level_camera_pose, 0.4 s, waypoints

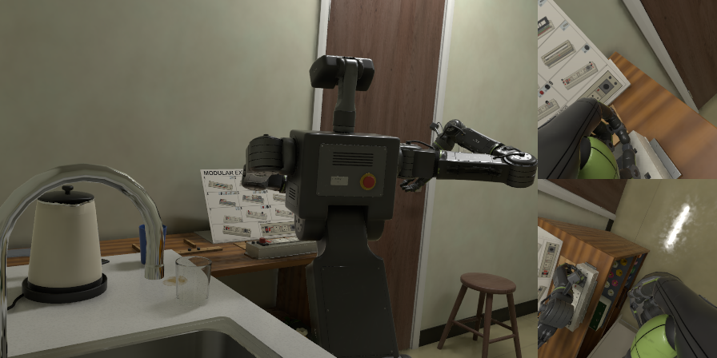R 477 203 1812, -93 33 -13, 26 88 41, 96, tips 15 -12 123, 21 106 124, 4 106 125, -13 107 122, -28 104 102. L 217 485 1986, -2 100 4, 39 4 -92, 1, tips 18 -34 106, 19 -57 108, 7 -45 63, -10 -43 56, -22 -42 51. Base. Camera 534, 1 14 99, 100 -6 0
R619551703407533487526588541096t500500500i500500500m500500500r500500500l500500500 L554621747498600504539504408001t500500500i500500500m500500500r500500500l500500500 B500500500

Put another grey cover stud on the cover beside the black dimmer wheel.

R619551703407534487526587542096 L555624747499600504539504408000t501495498i501506497l501501501
